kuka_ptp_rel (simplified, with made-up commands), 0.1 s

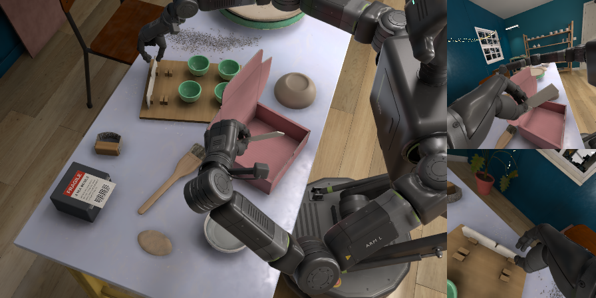R joints 95 41 -89 53 84 -50 21, 722 -351 87, 1 14 -99, 100 -8 0, 14, tips 15 32 124, 23 61 126, 6 61 125, -10 40 66, -22 39 60. L joints 71 26 -23 82 117 -98 -18, 469 100 287, -45 -48 -76, -18 88 -45, 0, tips 15 -39 124, 24 -52 125, 6 -53 125, -10 -43 56, -22 -42 51. Torso joints 191. Base. Camera 556 676 1114, -4 -55 -83, -100 2 4

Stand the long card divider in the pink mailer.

R: PTP_REL {A1 -0.63, A2 -0.14, A3 0.08, A4 -0.25, A5 -0.12, A6 0.57, A7 -0.08}
R: GRIP(14.4)
